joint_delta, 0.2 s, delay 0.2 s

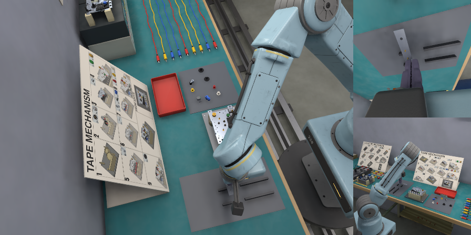R joints -146 -43 -117 112 -65 65 123, 513 72 66, 0 0 -100, -100 -2 0, 0. Torso joints 381. Camera 622 276 791, 0 -52 -85, -97 19 -12

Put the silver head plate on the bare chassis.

R690562567572544492383499
